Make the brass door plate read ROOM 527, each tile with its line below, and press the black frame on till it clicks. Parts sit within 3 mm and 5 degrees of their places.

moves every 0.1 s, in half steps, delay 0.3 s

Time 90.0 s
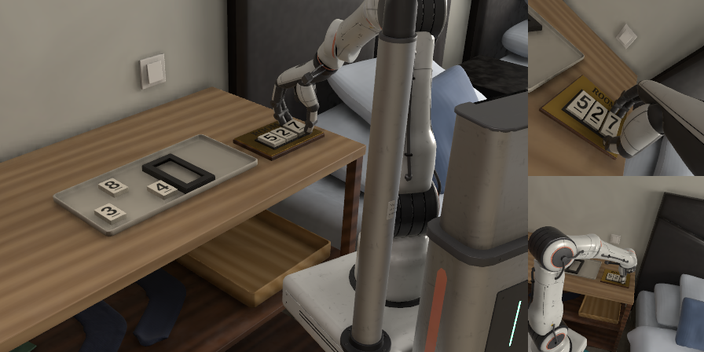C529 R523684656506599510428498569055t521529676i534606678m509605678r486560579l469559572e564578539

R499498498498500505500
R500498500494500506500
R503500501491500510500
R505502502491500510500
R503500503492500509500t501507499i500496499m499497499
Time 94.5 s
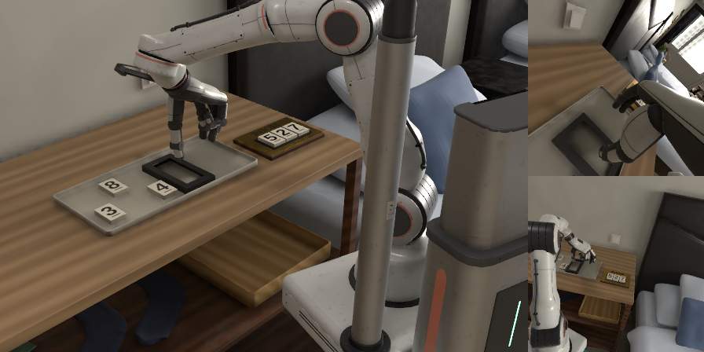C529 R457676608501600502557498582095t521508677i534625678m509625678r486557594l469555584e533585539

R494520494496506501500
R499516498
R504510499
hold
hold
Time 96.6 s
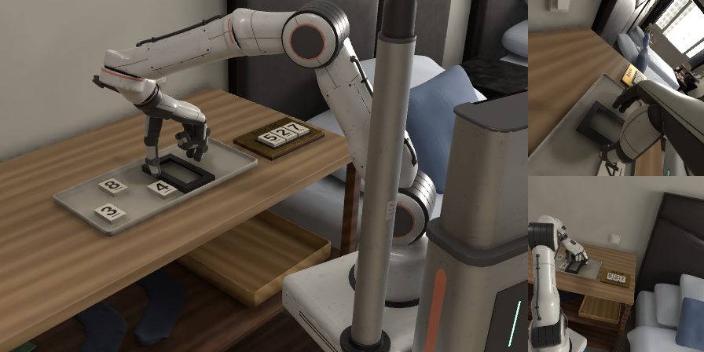C529 R451683603500600500568500574095t521508677i534625678m509625678r486557594l469555584e524590541

R502508499
R502506499
hold
hold
hold
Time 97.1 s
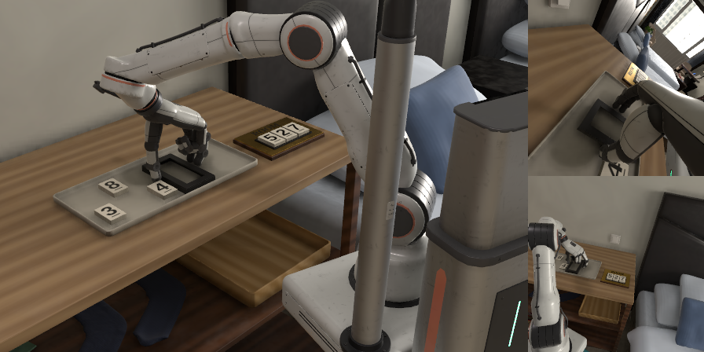C529 R451686603500600500568500574095t521508677i534625678m509625678r486557594l469555584e523590541

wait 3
Rt500506500i500495500m500494500
Rt500511500i500490500m500489500
Rt500501500i500501500m500499500
Rt500505500i499500500m500499500r500500499
Rt501511500i499497500m500497500r500500496l501501497
Rt501516499i500493500m500493499l501501496
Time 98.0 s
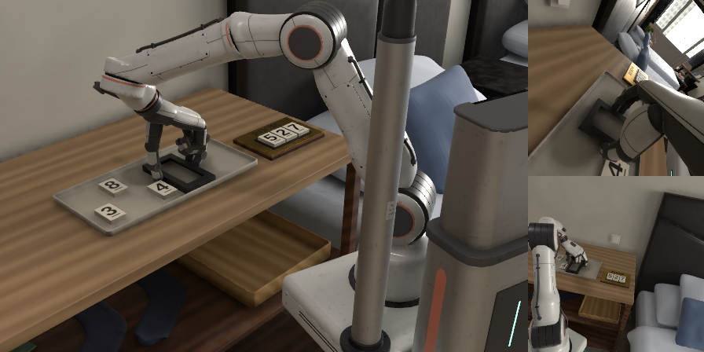C529 R451686603500600500568500574085t521512677i534620678m509619678r486557594l469555584e523590541

R504490499r500500496
R502474499t500515499i500492500m500491499r500500496l501501496
R510456505500494500500i499491500r500500496
R522442516500484500500r500501496l501501497
R544448529499472503500r500501496l500501497
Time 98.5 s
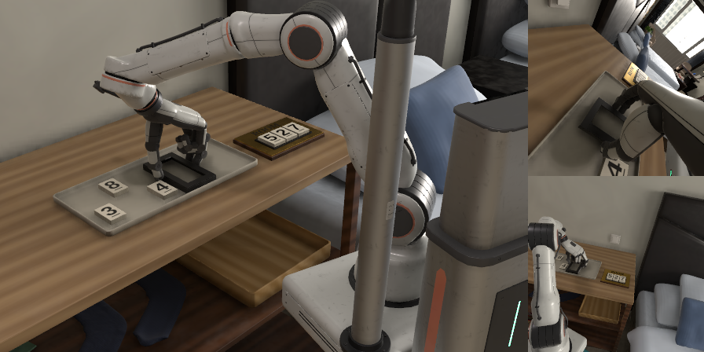C529 R451684603500600500568500573083t522516677i534620678m509620678r486557588l470557580e524590541

R565472543499456503500
R581492551500446500500r499501496l500501497
R584498554503444501500
R584498554503444501500r500502498l500501498
R584498556501444502500
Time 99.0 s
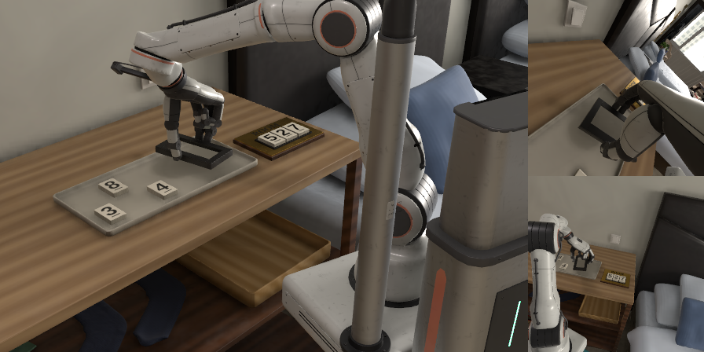C529 R464675612500600499541501591083t521515677i533620678m509619678r486558582l470558575e543581537

R582496555501446502500r500502499
R577496552503448503500
R571498548503452503500r499502499
R560498541503462501500
R552498535503468501500
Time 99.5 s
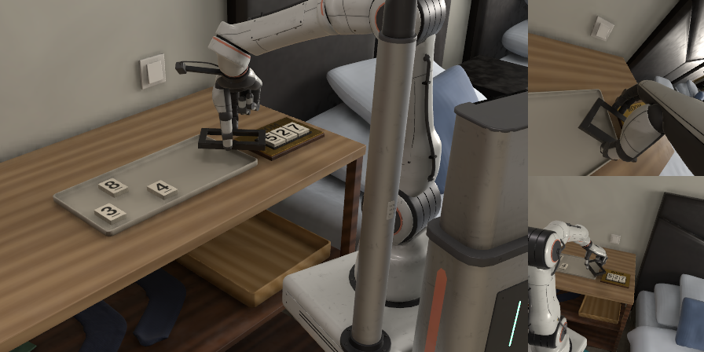C529 R485675626500600499490501599083t521515677i533620678m509619678r486560580l469559573e563577528

R546498531503472501500
R546498531503472501500
R544498531503472501500
R544498531502472499500
R541498528502472499500
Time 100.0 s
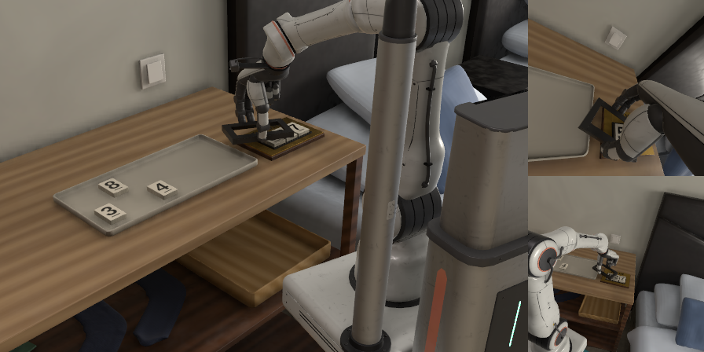C529 R497676635500600499461501592083t521515677i533620678m509619678r486561580l469559573e566577525

R544500529500472500500
R546502531500470500500
R541506528501472502500
R527510518503482501500
R516514509502490499500
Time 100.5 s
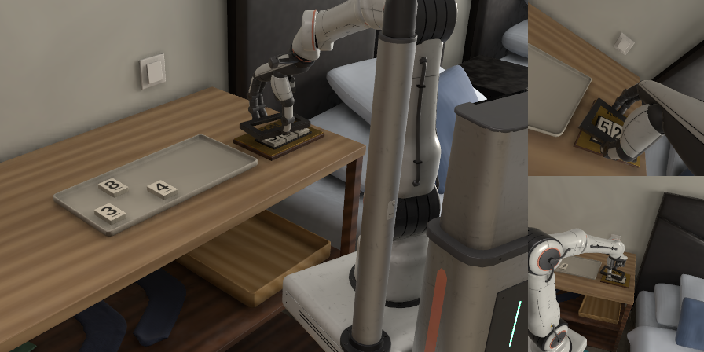C529 R509676643501600499437501578083t521515677i533620678m509619678r486561580l469559573e565577528

R507516502
R502512499
hold
hold
R502498499
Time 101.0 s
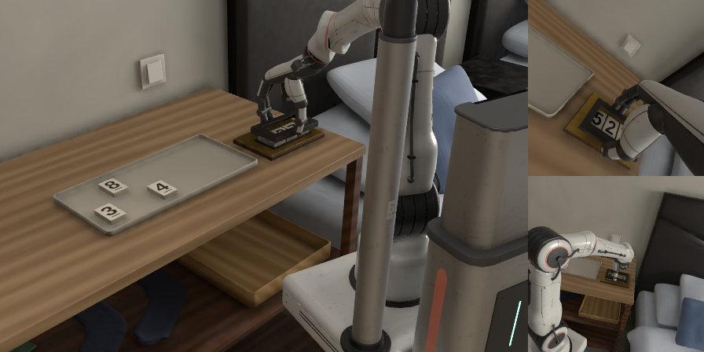C529 R514680647500600500428500569083t521515677i533620678m509619678r486561580l469559573e564578535

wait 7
R499498498
hold
hold
hold
R504500499502500506500
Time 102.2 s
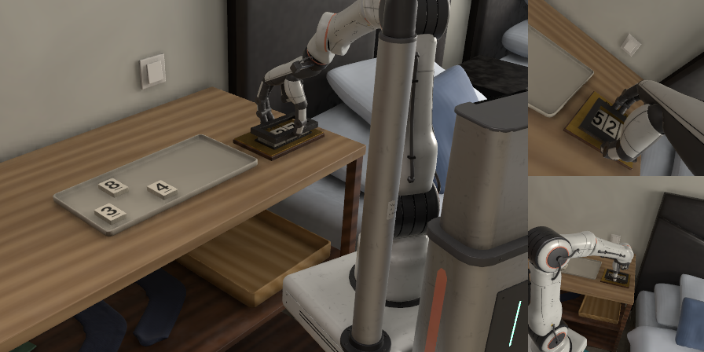C529 R514680647500600500428500570083t521515677i533620678m509619678r486561580l469559573e564578535

R506502498505500509500
R506506498505500509500
R506510498
R504514499501500504500
R502510499
R499506498
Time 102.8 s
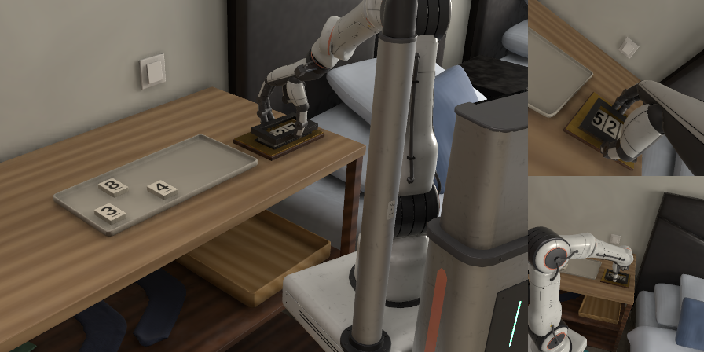C529 R514681647495600503428494569083t521515677i533620678m509619678r486561580l469559573e565578534

R497502497
R496500495
R498498494
R498500494501500497500t502515499
R499502496503500497500
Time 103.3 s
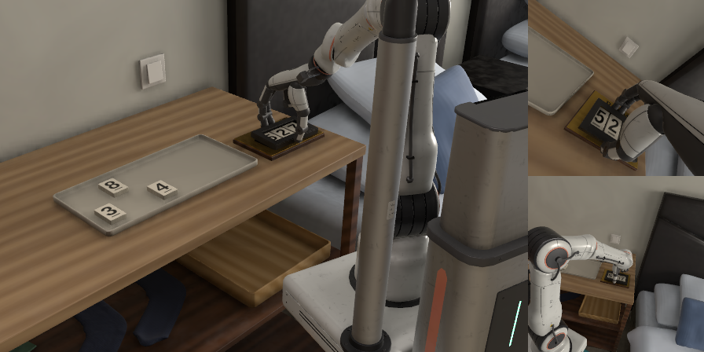C529 R514683646494600503428493569083t521515677i533620678m509619678r486561580l469559573e565578534

R499502498505500496500
R499502498
R498502501
R499502503502502499500
R497500503
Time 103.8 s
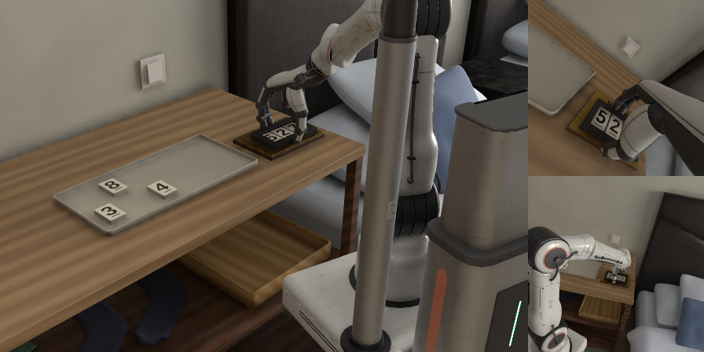C529 R513683646496600505428494569083t522515677i533620679m509619678r486561580l469559573e565578533

R497500503499500498500
R497502503495498498500
R497502503495500498500
R497502503497500497500
R499502503497500497500t500512499i500495499m499494499
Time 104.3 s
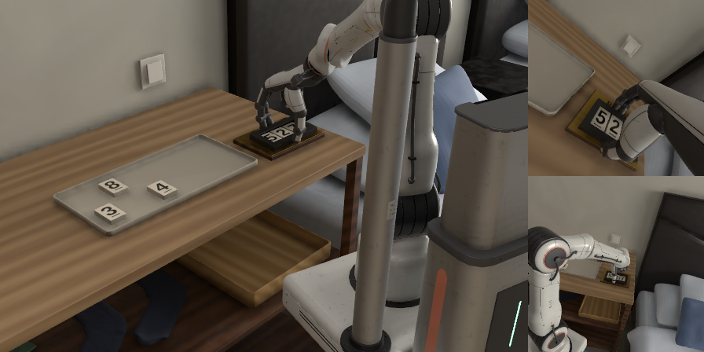C529 R513684646499600505428496569083t522515677i533619679m509619678r486561580l469559573e564578535

Rt500504500i500499500m500498500
R500500500t501500500i500501500m500501500
Rt500499500i500502500m500502500
Rt500499500i500502500m500502500
Rt500499500i500503500m500503500
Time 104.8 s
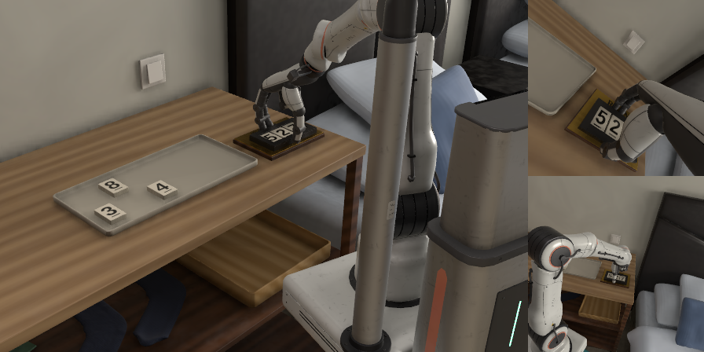C529 R513684647501600501428500569085t522513677i533620678m509619678r486561580l469559573e563578536

Rt500497500i500503500m500504500
Ri500501500
hold
Rt500499500m500501500r500497504l501497504
Ri500501500r500496506l501496505
Rr501498509l500498508
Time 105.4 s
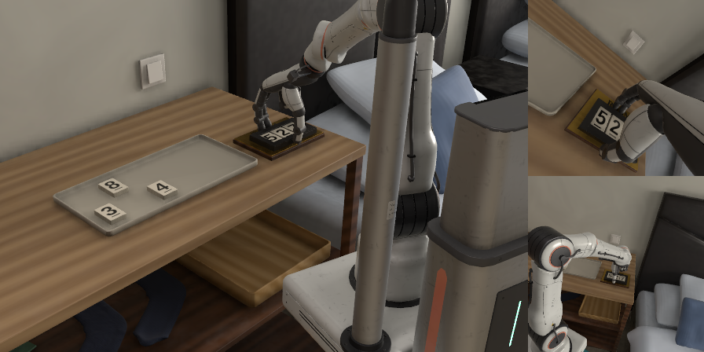C529 R512685647501600501428500569093t522509677i534623678m509624678r486561580l469559573e563578536

Rr501499505l500499506
Rr500500503l501500505
Rr499500503
Rr499500503l501500502
R500492500r500500503
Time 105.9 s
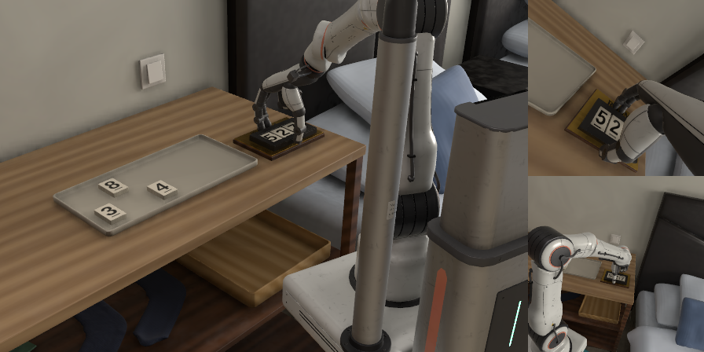C529 R513684647501600501428500569094t522509677i534624678m509624678r487557589l469555582e563578536

R499486498r500500503l500500501
R499482498r500500502
R502482499t500503500i500499500m500497500
R505484509496500499500t500505500i500496500m500495500
R508486516493500498500m500495500
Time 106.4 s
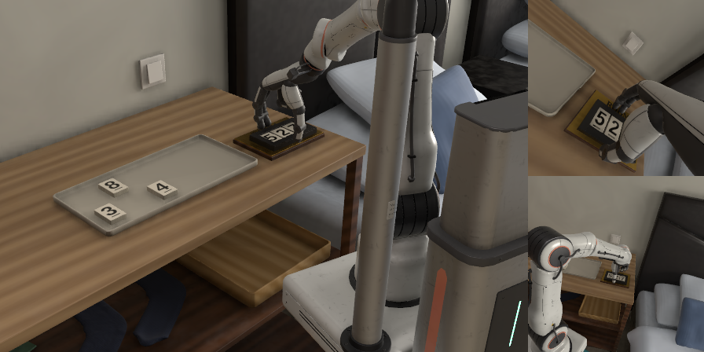C529 R512682647501600501428500570094t522509677i534624678m509624678r486557594l469555585e564578535

R506494513493500498500t500503500i500496500m500497500
Rt500502500i500500499
Rt500507500i500497500m500496500r500500498l501500498
Rt499504500i500496500r500500501l501500500
Rt499507500i500490500m500492500r500500501
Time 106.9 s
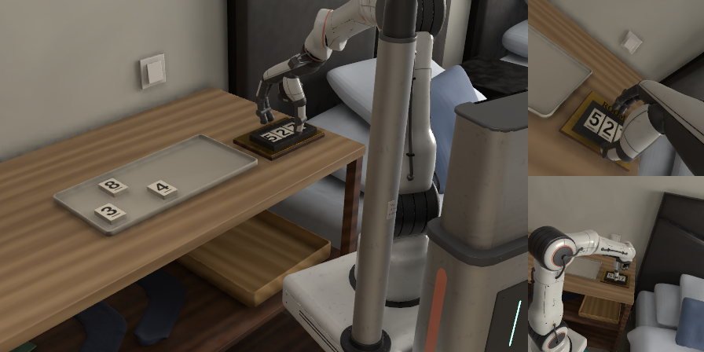C529 R514680649502600497428503569084t522514677i534619678m509619678r486557594l469555585e563578538

Rt500511500i500488500m500488500r500500501l500500501
Rt500501500i501500500m500499500
Rt500505499i500498500m500498499r500500498l500500499
R502498499t500501500i500496500m500497500r499500500l501500500
Rt500503500i500495500r500500501
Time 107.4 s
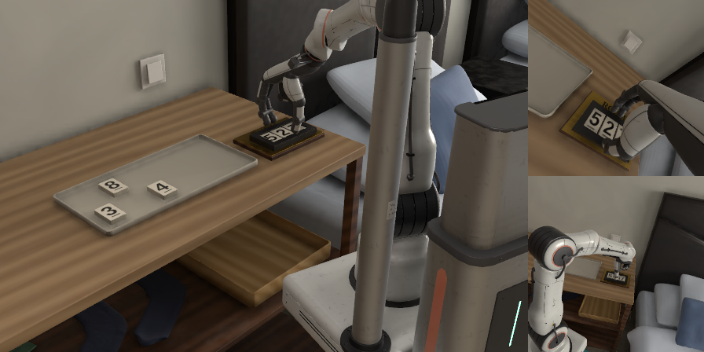C529 R514680649502600497428503569061t521525677i534608678m509607678r486557594l470555585e563578538

Ri500499500m500500501r500500501l500500501
Rt500507499i500497499m500498499r500500498l500500498
Rt500501500i500498500m500499500r500500499l501500500
Rt500502500m500497499l501500500
Rt500507499i499496500m500495499r500501498l500501498
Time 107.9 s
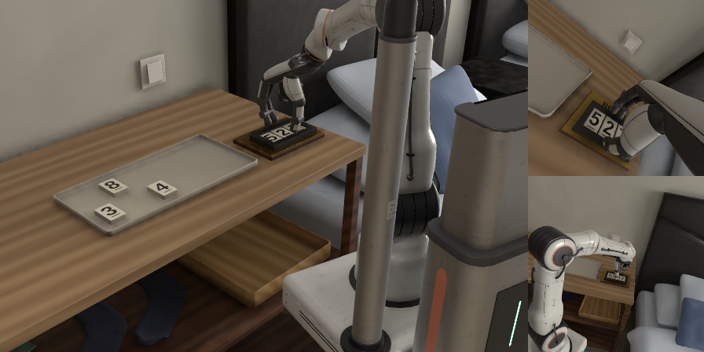C529 R514680649502600497428503570058t521527676i534606678m509606678r486557594l470555585e563578538

Rt500499500i499500500m500500501r500500501l500500501
R499502498i500501500m500502501
R501506497
R502508499
R502508499
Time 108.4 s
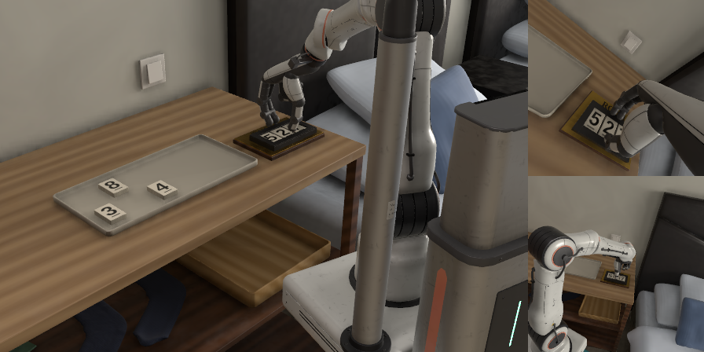C529 R514680649502600498428503570052t521530676i533603678m509603678r486557593l470555584e563578538

R502512499
R502516499
R502520499
R503522497i500502501
R503526497m500503501
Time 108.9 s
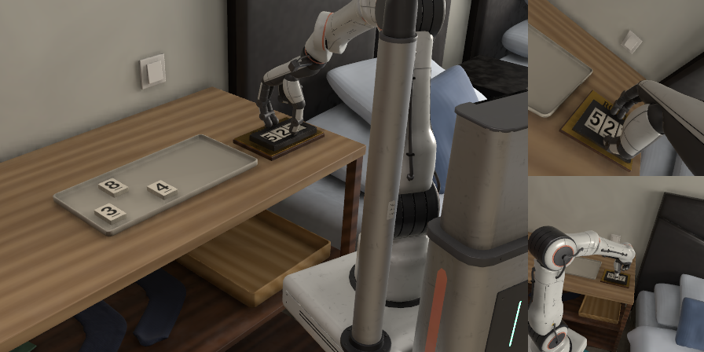C529 R513681649502600498428502569053t521529676i534603678m509603678r486557594l470555585e563578539

R503530497t500501501i500503501
R503532497i500504501
R503534497m500504501
Ri500505501
R503536497t501501500
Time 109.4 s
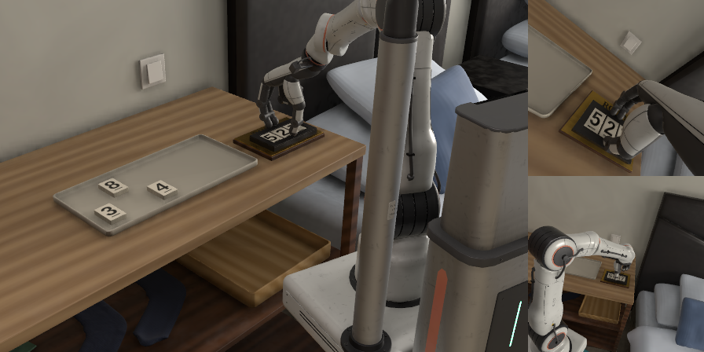C529 R513681649500600499428501570053t521528677i534602677m509603677r486557594l470555585e563578539

Ri500506502m500504502
Rm500505502
R503534497i501507502
R503522497
R501506497499500496500t500499500i500510501m500507502
R501482497t500492500i500517501m500514502
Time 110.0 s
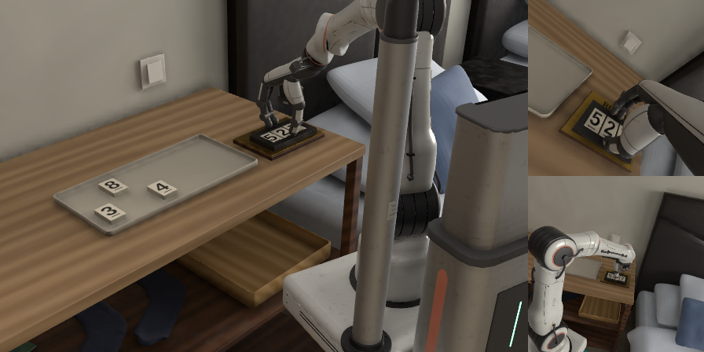C529 R513681649500600499428501569053t521529677i534602678m509603677r486557594l470555585e563578539

R501452496t500487500i500523500m500520501
R506424487t500483500m500517499
R512416473502500499500t500484500i500509499m500511498
R517424458i500502500m500504499
R522436446501500502500
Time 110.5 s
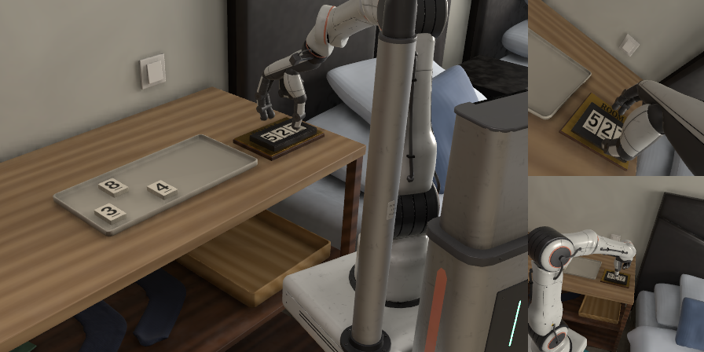C529 R514675648501600498428502570081t521519677i534623679m509621679r486557594l470555585e564578536

R522448448m500499500
R519458456
R514470468
R510482480498500501500
R505492490
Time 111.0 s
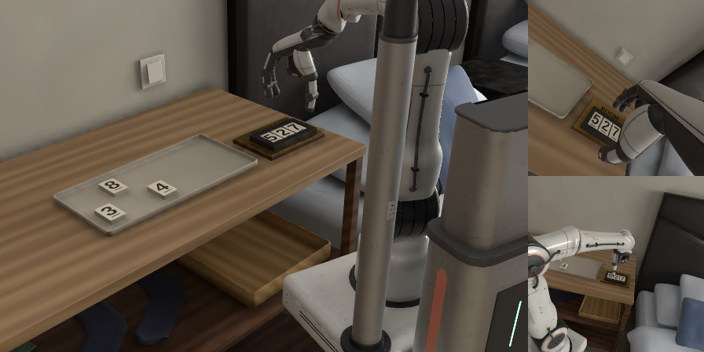C529 R519657637500600501428500570100t521506677i534627678m509627678r486557594l470555585e568577519

hold
R502500499
hold
hold
hold
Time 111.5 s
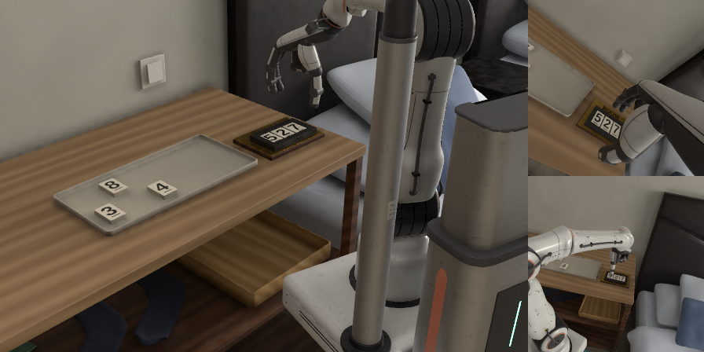C529 R520654633500600500429500570100t521506677i534627678m509627678r486557594l470555585e569578514

hold
hold
hold
hold
hold
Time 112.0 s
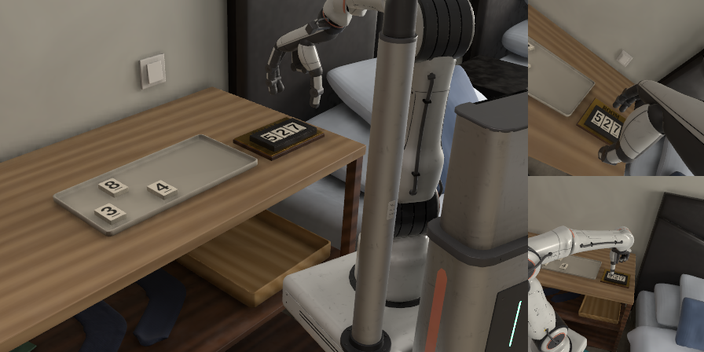C529 R521654633500600500428500570100t521506677i534627678m509627678r486557594l470555585e569578514

hold
hold
hold
hold
hold
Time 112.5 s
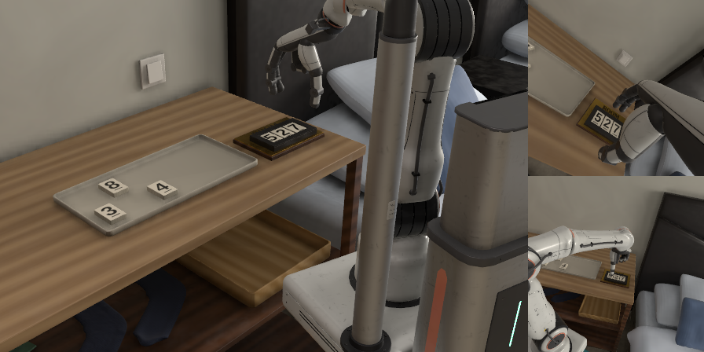C529 R521654633500600500428500570100t521506677i534627678m509627678r486557594l470555585e569578514

done
